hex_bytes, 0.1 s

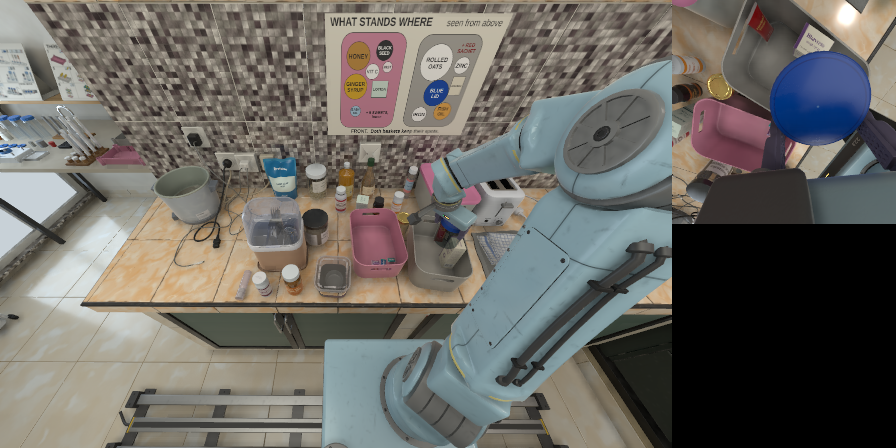R 297 475 431, 22 96 16, 58 0 -81, 63. Base. Head 0 49. Camera 1557, 0 75 66, 100 0 0

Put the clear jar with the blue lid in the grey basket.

7F37F6847800800800407800800800800800
